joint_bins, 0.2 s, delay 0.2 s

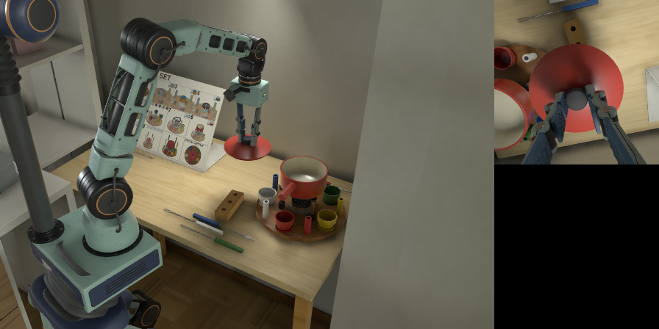R joints 15 19 17 94 -5 68 -13, 512 -10 239, 0 2 -100, -27 96 2, 28. Torso joints 275. Base. Camera -423 -888 997, 61 57 -56, 69 -72 1

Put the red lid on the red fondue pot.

142 145 130 105 122 137 120 37 129 128 128 128
